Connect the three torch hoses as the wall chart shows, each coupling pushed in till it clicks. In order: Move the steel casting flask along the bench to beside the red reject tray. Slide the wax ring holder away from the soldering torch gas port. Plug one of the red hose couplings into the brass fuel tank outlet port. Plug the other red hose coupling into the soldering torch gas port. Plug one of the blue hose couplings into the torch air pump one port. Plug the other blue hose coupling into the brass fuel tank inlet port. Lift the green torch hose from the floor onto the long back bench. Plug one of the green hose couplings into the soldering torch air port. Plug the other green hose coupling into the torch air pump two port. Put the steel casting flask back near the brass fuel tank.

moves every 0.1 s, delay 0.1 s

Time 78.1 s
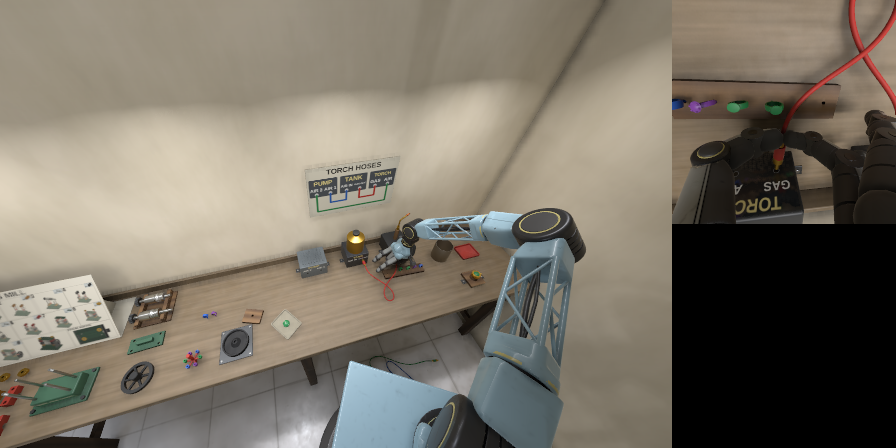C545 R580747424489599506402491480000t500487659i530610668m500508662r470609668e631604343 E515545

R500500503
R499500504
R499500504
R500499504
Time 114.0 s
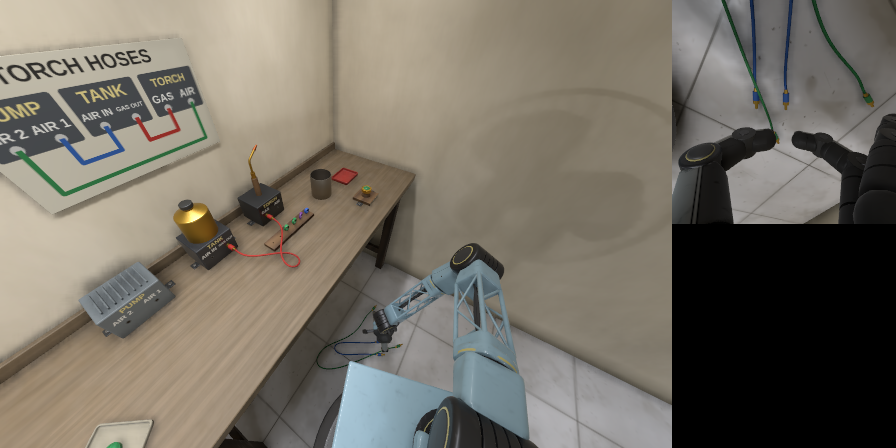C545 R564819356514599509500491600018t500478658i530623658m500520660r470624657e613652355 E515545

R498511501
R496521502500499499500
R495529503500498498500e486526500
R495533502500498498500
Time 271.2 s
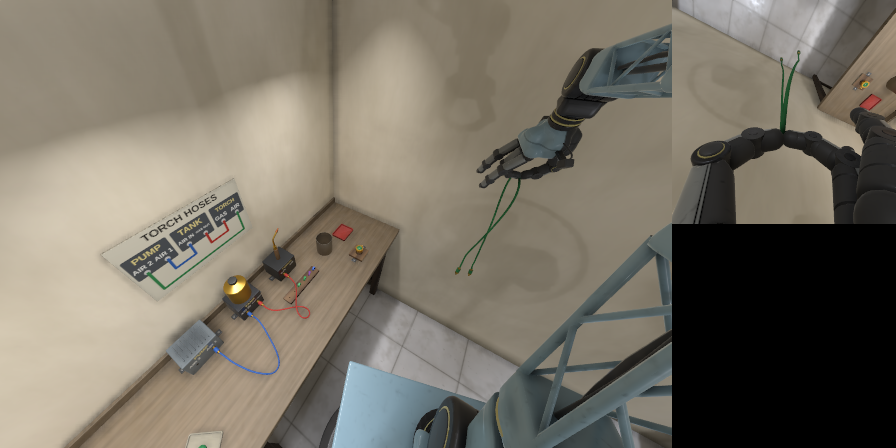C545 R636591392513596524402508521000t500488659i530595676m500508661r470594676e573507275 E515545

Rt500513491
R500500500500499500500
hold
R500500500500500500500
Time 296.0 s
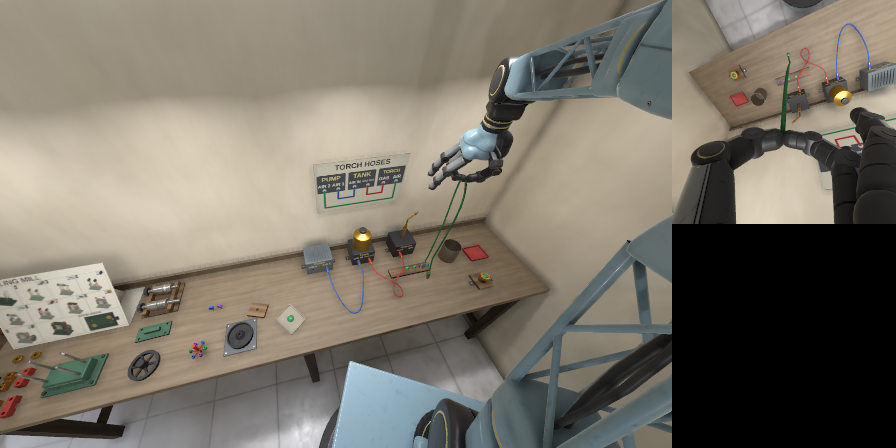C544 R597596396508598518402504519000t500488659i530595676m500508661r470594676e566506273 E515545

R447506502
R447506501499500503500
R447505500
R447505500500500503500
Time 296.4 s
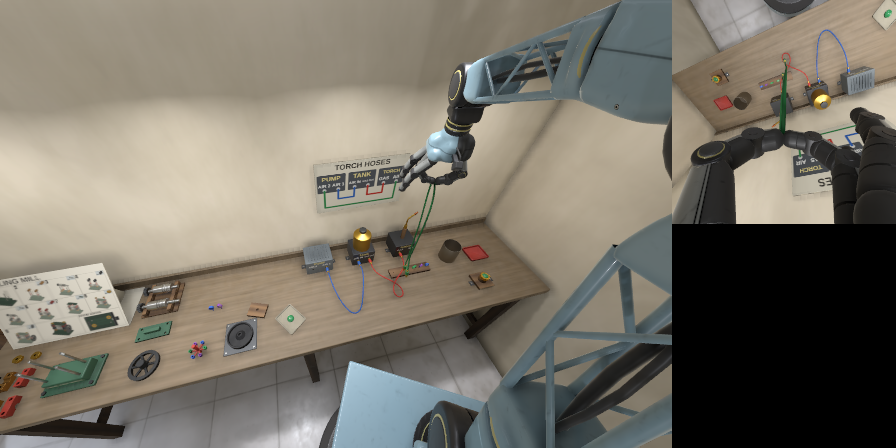C545 R574599397504599516402501519000t500488659i530595676m500508661r470594676e563506273 E515545

R447505500
R447505499500499503500
R446505499500499503500
R446504498501500503500
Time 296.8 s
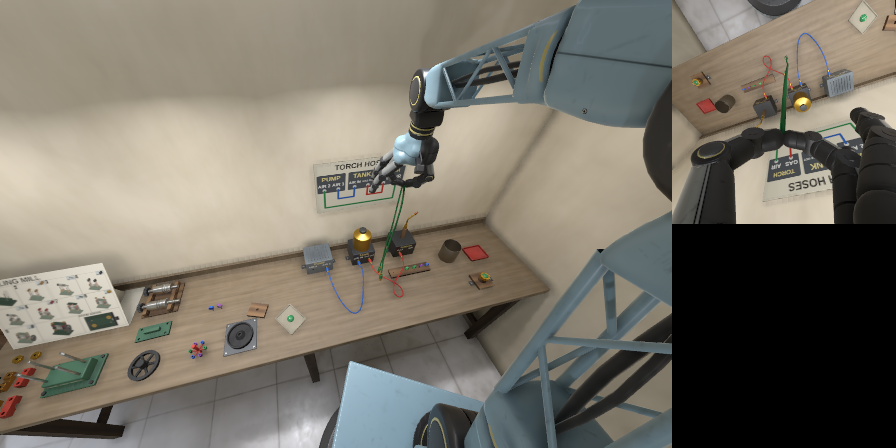C545 R551601397501599517402498518000t500488659i530595676m500508661r470594676e559506273 E515545

R446504497502500502500
R445504496502500502500
R445504496502499503500
R445504496502499503500
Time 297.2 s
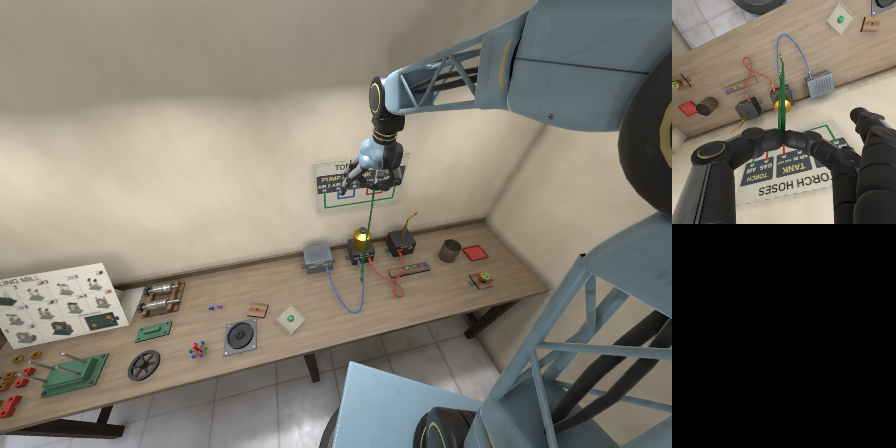C544 R527603396499598519402495518000t500488659i530595676m500508661r470594676e556506274 E515545

R445503495503500503500
R444503495503500503500
R445503494503499502500
R448503494504499502500
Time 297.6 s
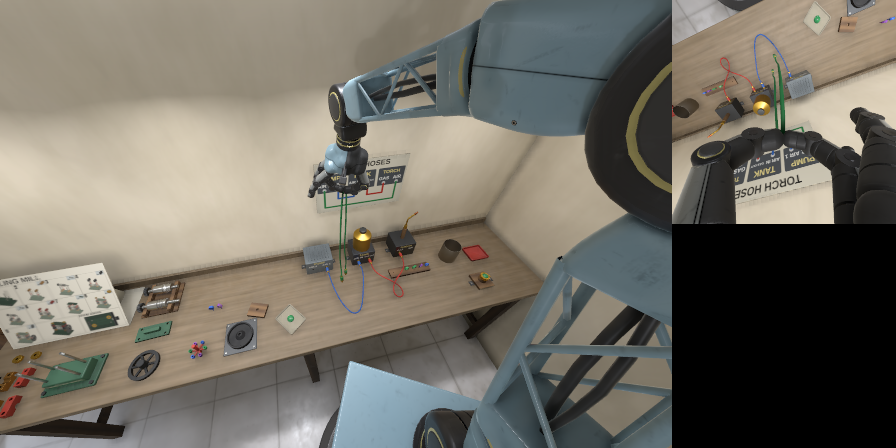C544 R503605394495597523402491518000t500488659i530595676m500508661r470594676e552506277 E515545

R451502494504500503500
R455502493503500503500
R459502494503499502500
R462502495503499501500
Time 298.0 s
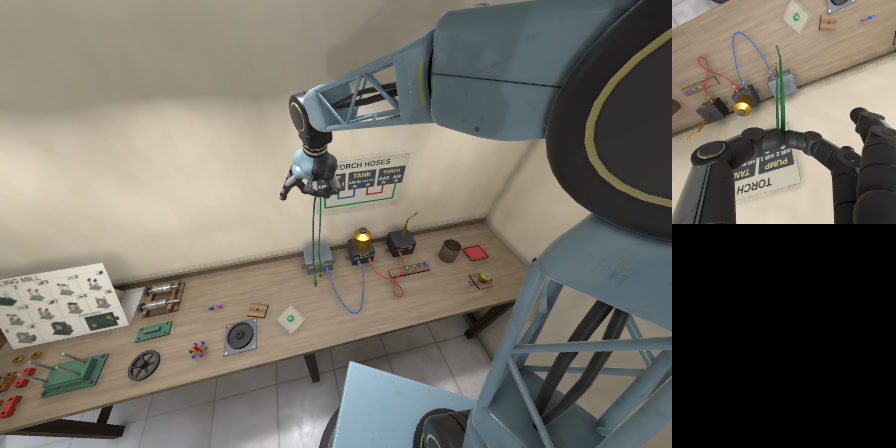C544 R482606392492596527402487517000t500488659i530595676m500508661r470594676e548507279 E515545

R466501495503500501500
R471501495502500502500
R476501496502500502500
R479500496
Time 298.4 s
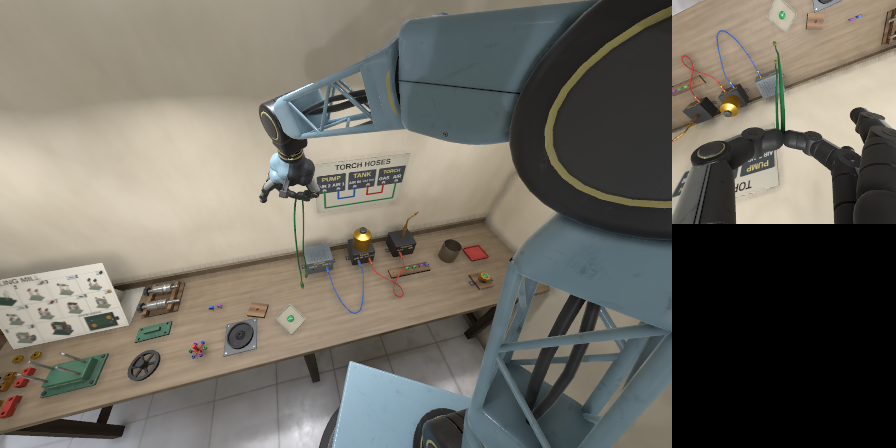C545 R468607390491595531402485516000t500488659i530595676m500508661r470594676e544508282 E515545

R483500497501499501500
R487500498501499501500
R492500498
R495500498
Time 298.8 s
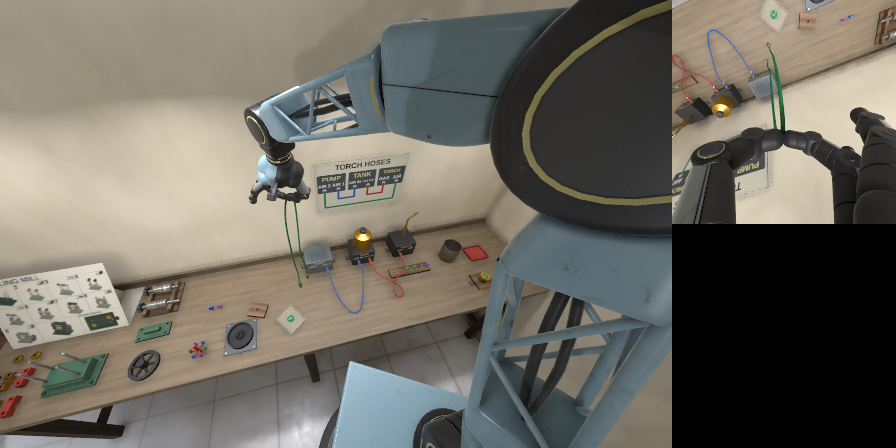C545 R461607389490594532402484515000t500488659i530595676m500508661r470594676e542509283 E515545

R497500499501500500500
hold
R501499500
hold
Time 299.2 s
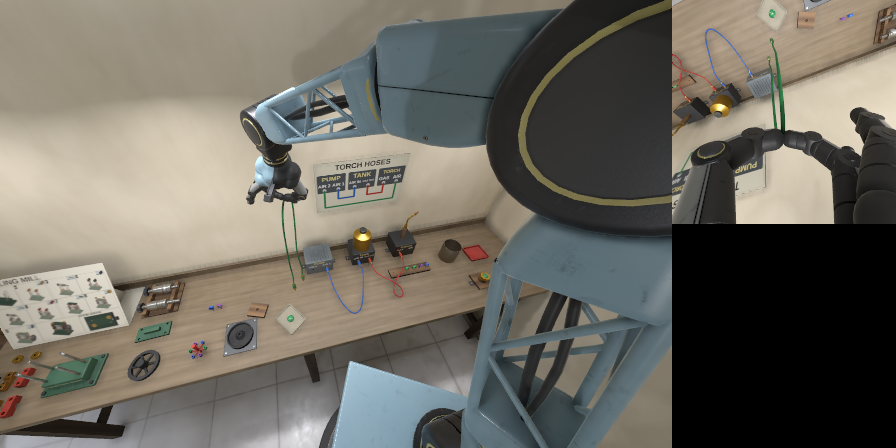C545 R460607389490594533402484515000t500488659i530595676m500508661r470594676e541509284 E515545

hold
hold
hold
hold
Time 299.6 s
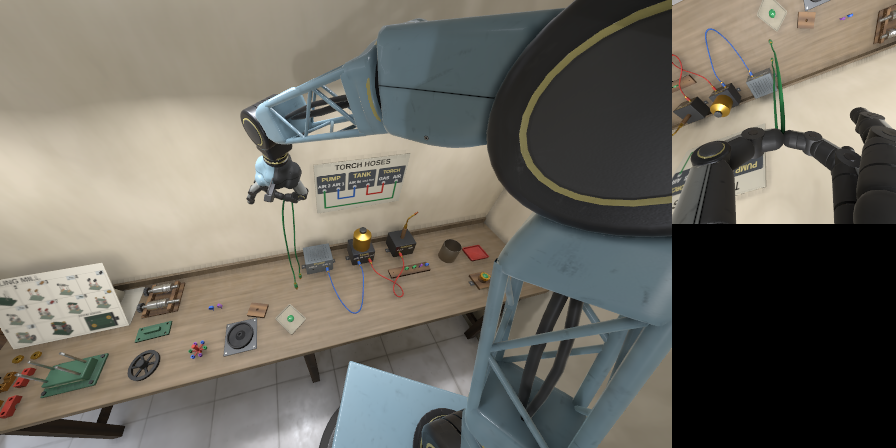C545 R460607389490594533402484515000t500488659i530595676m500508661r470594676e541509283 E515545

hold
hold
hold
hold
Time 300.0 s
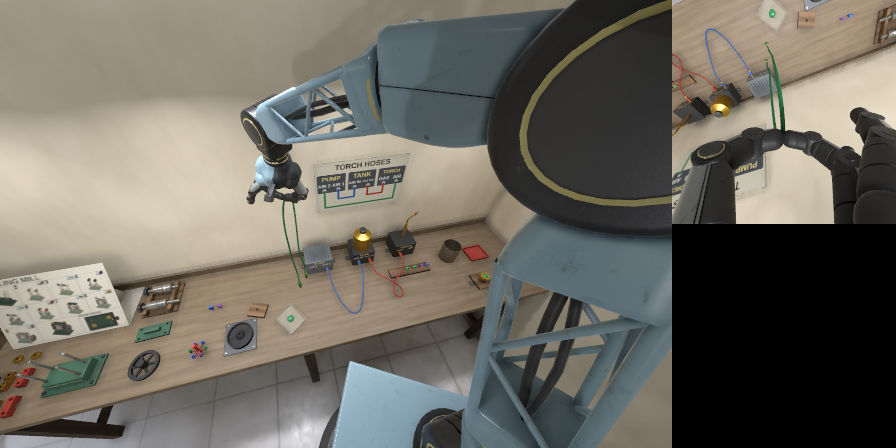C545 R460607389490594533402484515000t500488659i530595676m500508661r470594676e541509283 E515545

hold
hold
hold
hold
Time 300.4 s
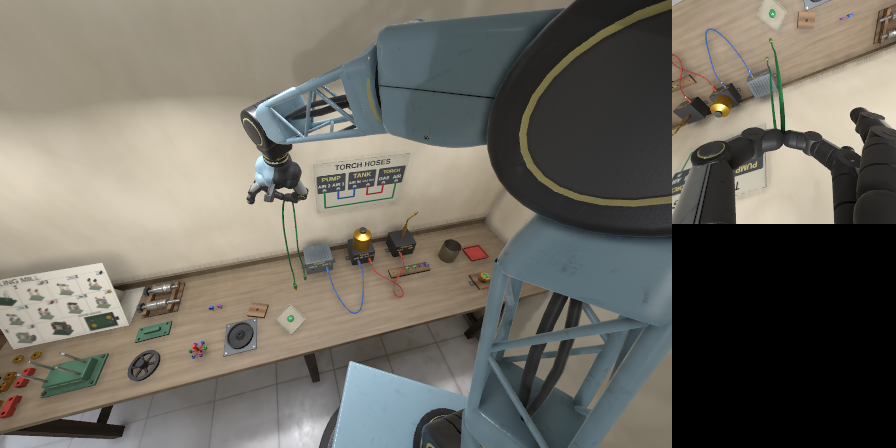C545 R460607389490594533402484515000t500488659i530595676m500508661r470594676e541509283 E515545

hold
hold
hold
hold
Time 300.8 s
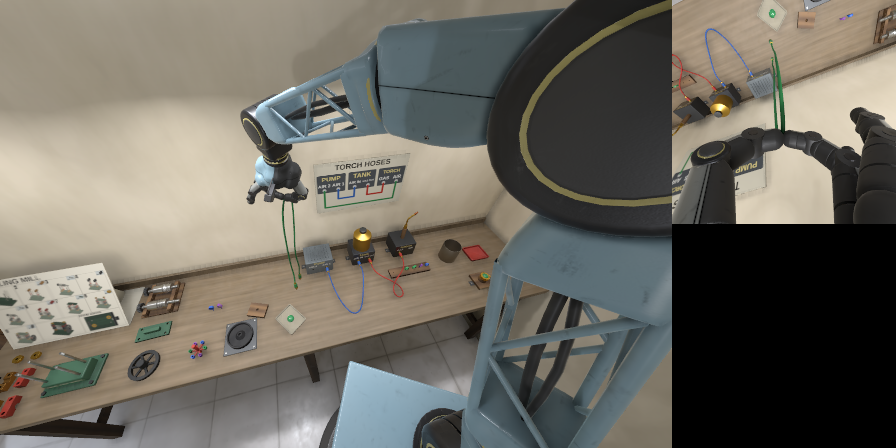C545 R460607389490594533402484515000t500488659i530595676m500508661r470594676e541509283 E515545

hold
hold
hold
hold
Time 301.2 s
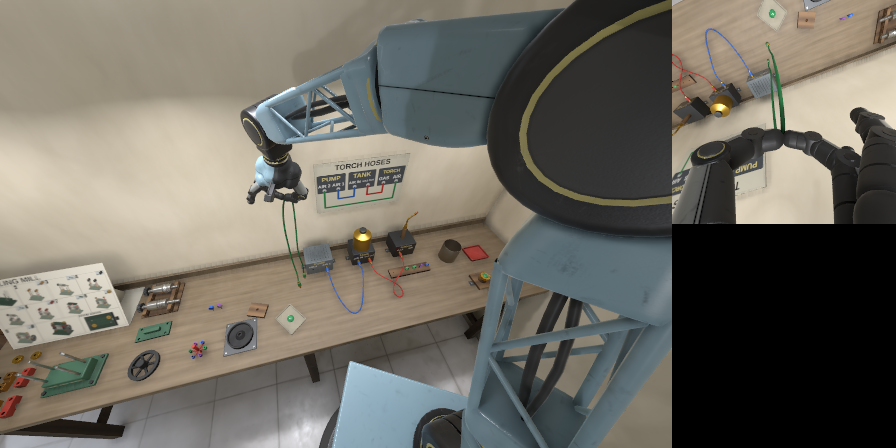C545 R460607389490594533402484515000t500488659i530595676m500508661r470594676e541509283 E515545

hold
hold
hold
hold
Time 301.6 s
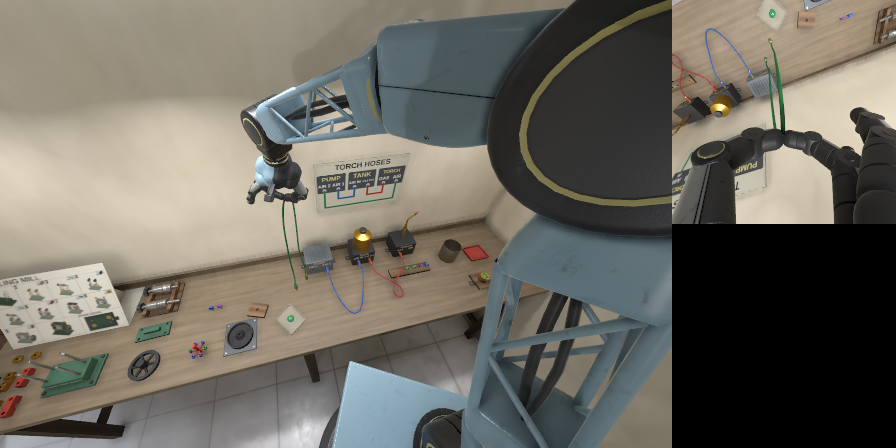C545 R460607389490594533402484515000t500488659i530595676m500508661r470594676e541509283 E515545

hold
hold
hold
hold
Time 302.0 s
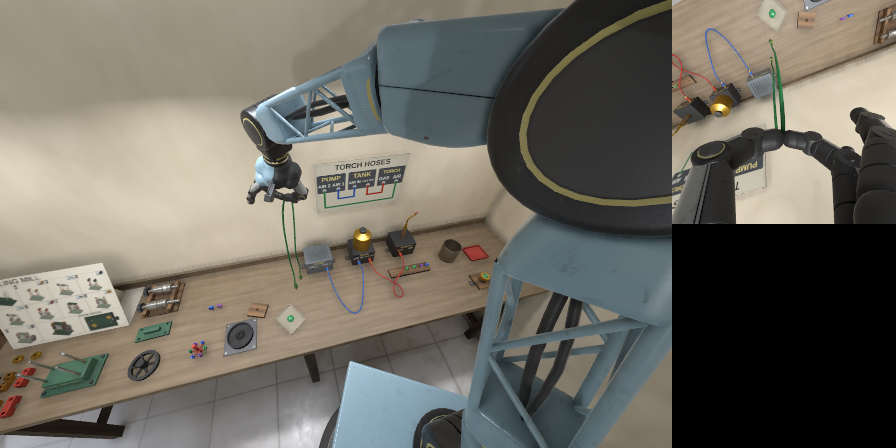C545 R460607389490594533402484515000t500488659i530595676m500508661r470594676e541509283 E515545

hold
hold
hold
hold
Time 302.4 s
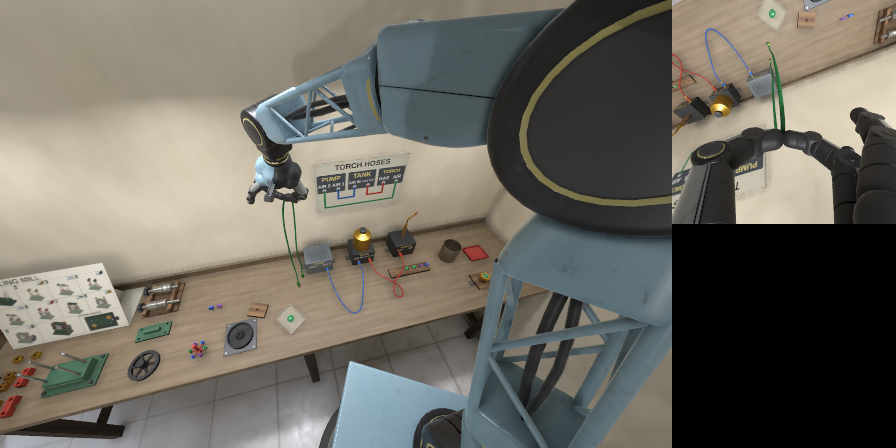C545 R460607389490594533402484515000t500488659i530595676m500508661r470594676e541509283 E515545

hold
hold
hold
hold
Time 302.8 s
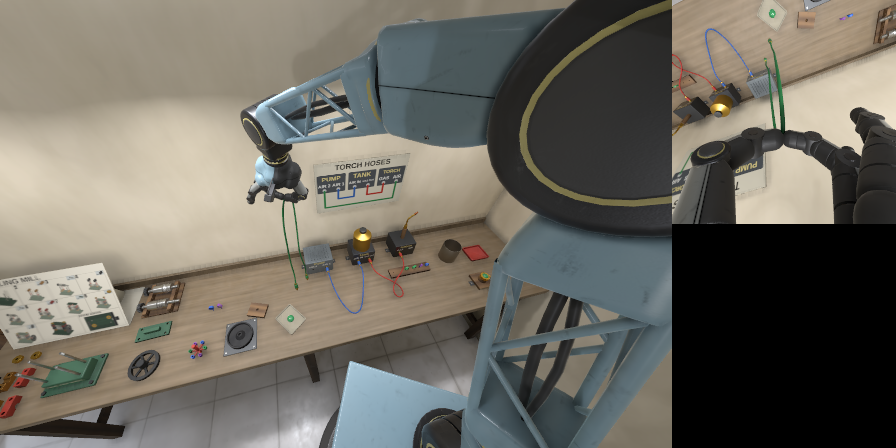C545 R460607389490594533402484515000t500488659i530595676m500508661r470594676e541509283 E515545

hold
hold
hold
hold
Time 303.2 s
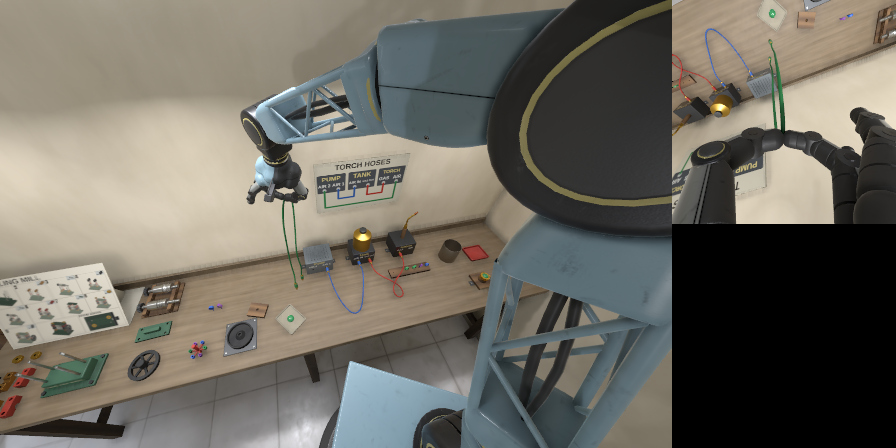C545 R460607389490594533402484515000t500488659i530595676m500508661r470594676e541509283 E515545

hold
hold
hold
hold
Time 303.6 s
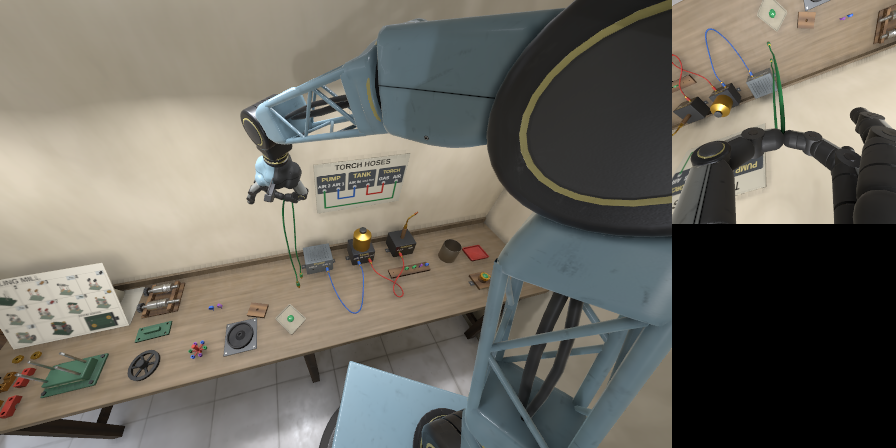C545 R460607389490594533402484515000t500488659i530595676m500508661r470594676e541509283 E515545

hold
hold
hold
hold
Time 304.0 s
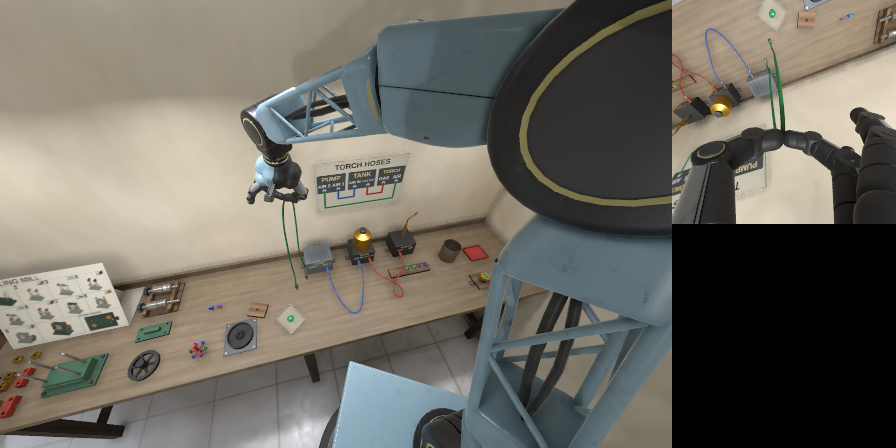C545 R460607389490594533402484515000t500488659i530595676m500508661r470594676e541509283 E515545

hold
hold
hold
hold
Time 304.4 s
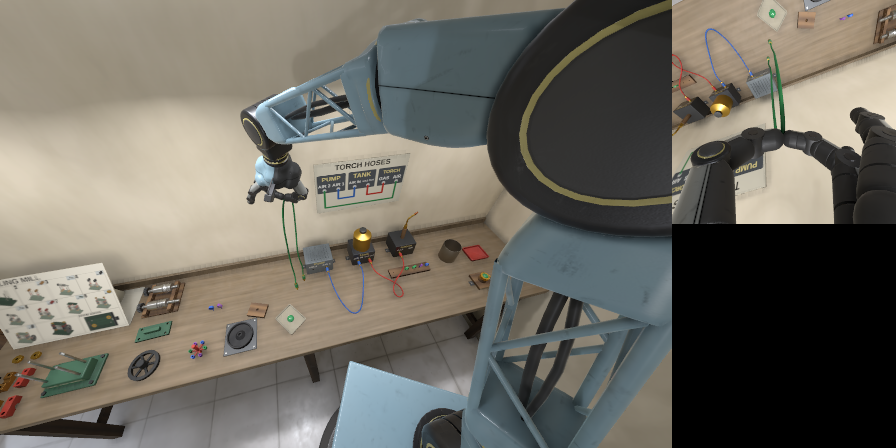C545 R460607389490594533402484515000t500488659i530595676m500508661r470594676e541509283 E515545

hold
hold
hold
hold
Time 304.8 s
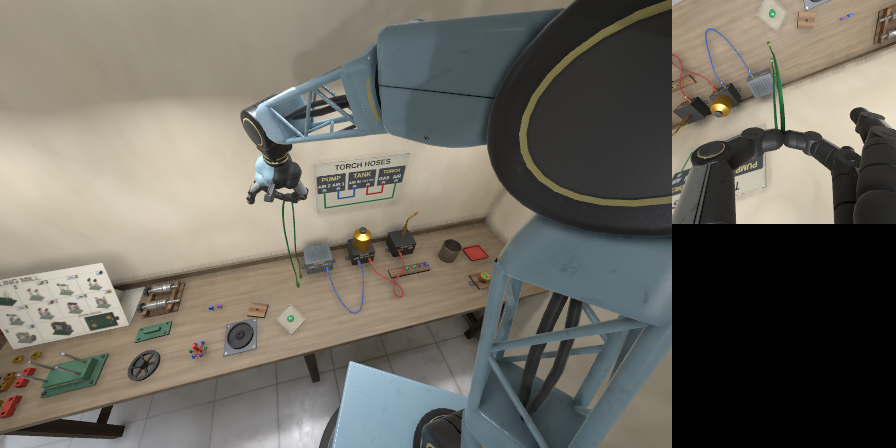C545 R460607389490594533402484515000t500488659i530595676m500508661r470594676e541509283 E515545

hold
hold
hold
hold
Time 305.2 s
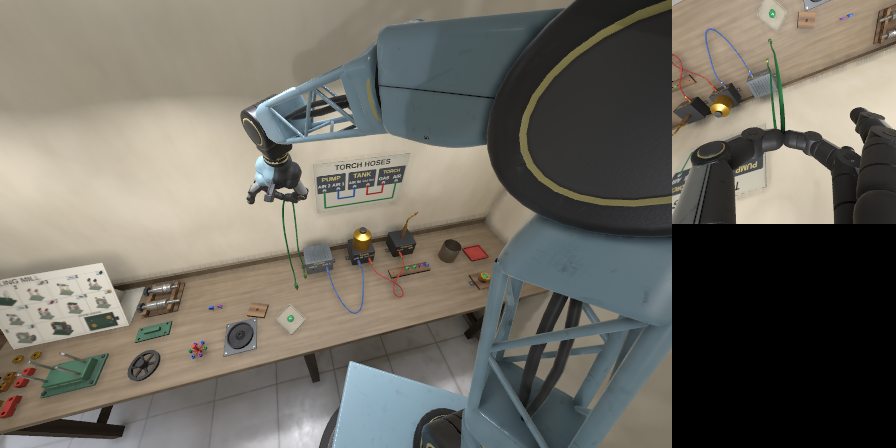C545 R460607389490594533402484515000t500488659i530595676m500508661r470594676e541509283 E515545

hold
hold
hold
hold
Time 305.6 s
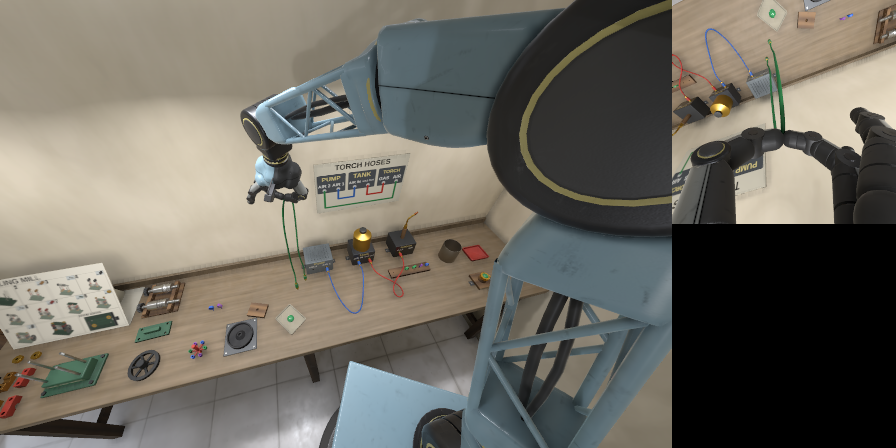C545 R460607389490594533402484515000t500488659i530595676m500508661r470594676e541509283 E515545

hold
hold
hold
hold
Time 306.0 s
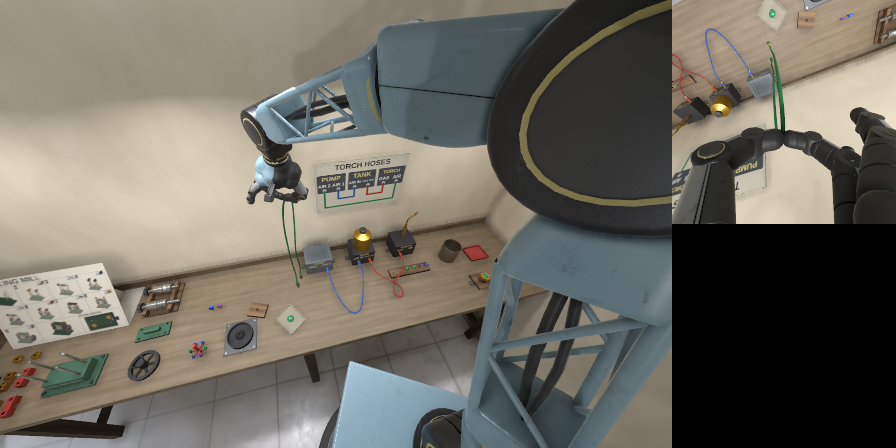C545 R460607389490594533402484515000t500488659i530595676m500508661r470594676e541509283 E515545

hold
hold
hold
hold
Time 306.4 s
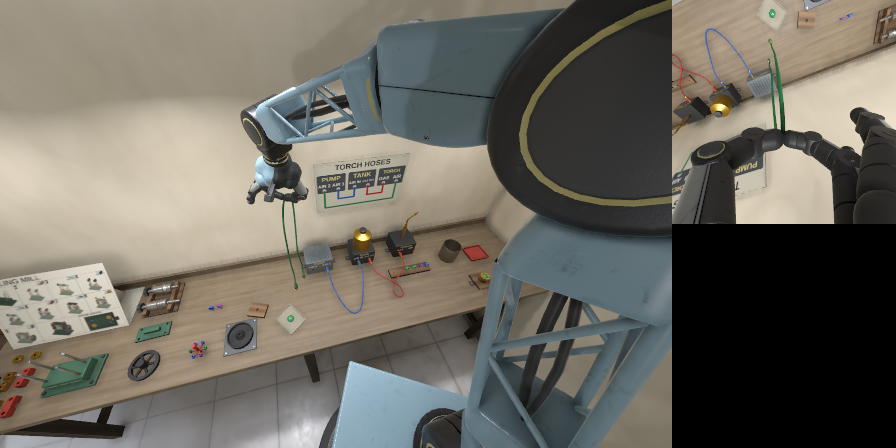C545 R460607389490594533402484515000t500488659i530595676m500508661r470594676e541509283 E515545

hold
hold
hold
hold
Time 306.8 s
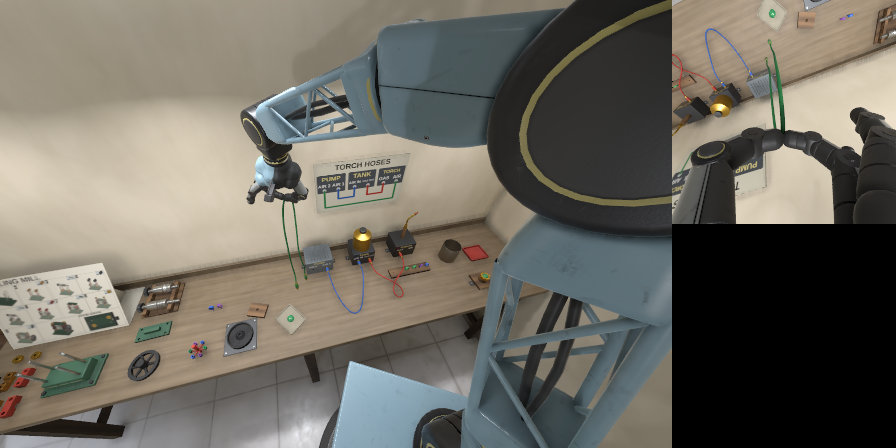C545 R460607389490594533402484515000t500488659i530595676m500508661r470594676e541509283 E515545

hold
hold
hold
hold
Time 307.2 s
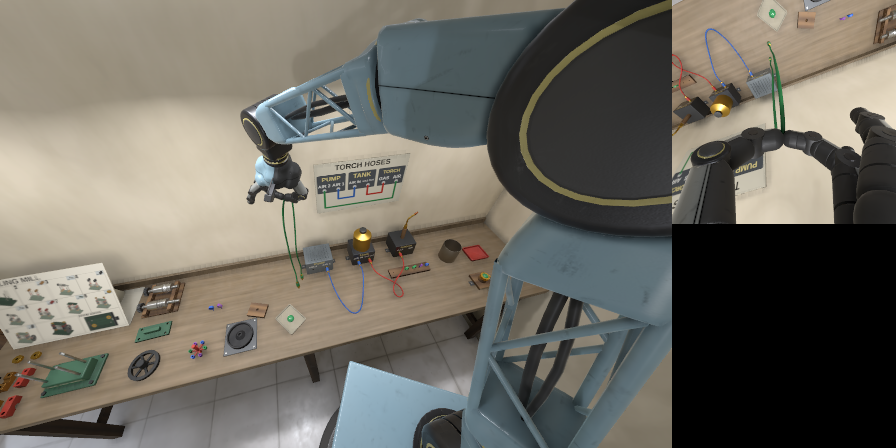C545 R460607389490594533402484515000t500488659i530595676m500508661r470594676e541509283 E515545

hold
hold
hold
hold
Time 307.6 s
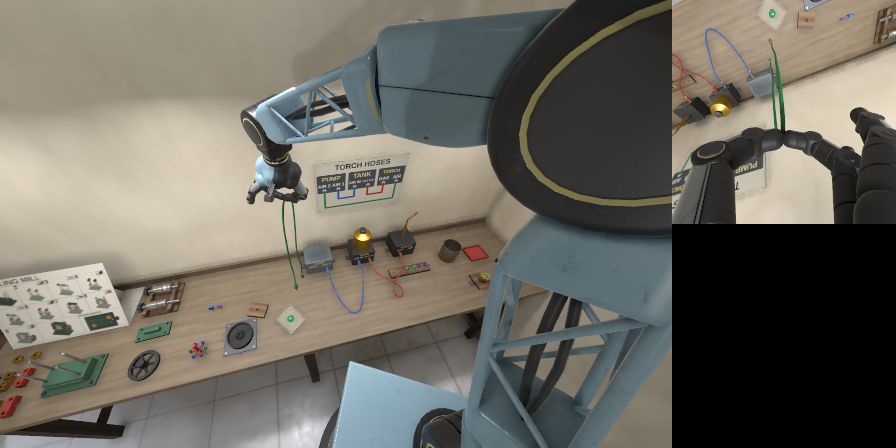C545 R460607389490594533402484515000t500488659i530595676m500508661r470594676e541509283 E515545

hold
hold
hold
hold
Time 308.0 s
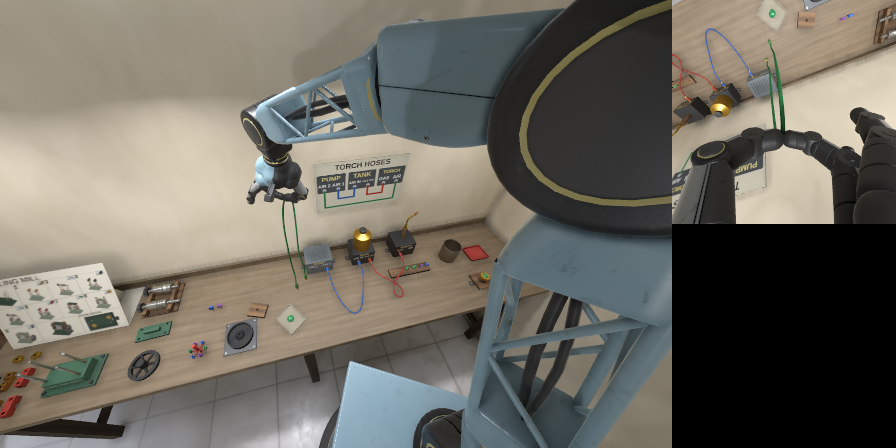C545 R460607389490594533402484515000t500488659i530595676m500508661r470594676e541509283 E515545

hold
hold
hold
hold
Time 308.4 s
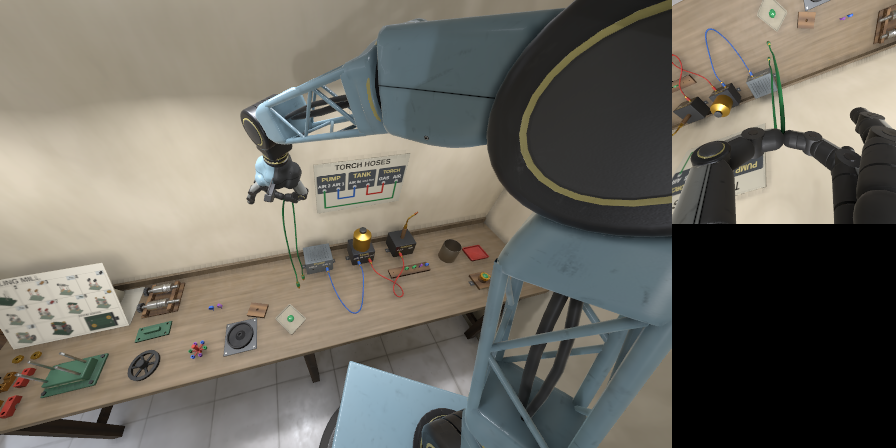C545 R460607389490594533402484515000t500488659i530595676m500508661r470594676e541509283 E515545

hold
hold
hold
hold
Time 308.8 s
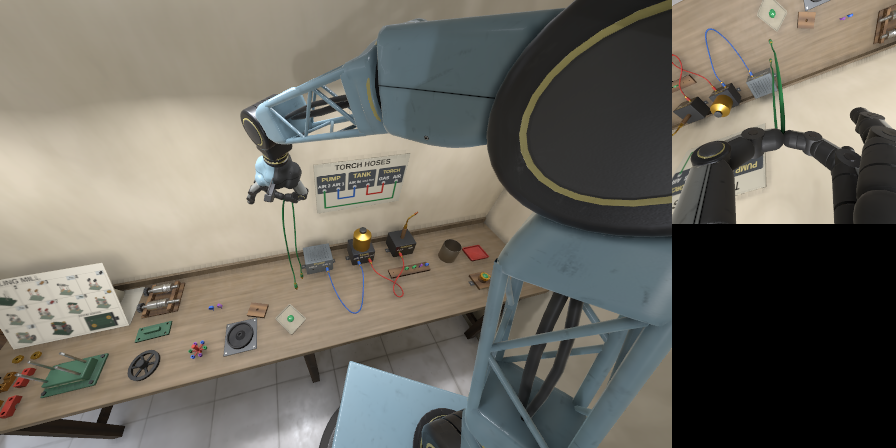C545 R460607389490594533402484515000t500488659i530595676m500508661r470594676e541509283 E515545

hold
hold
hold
hold
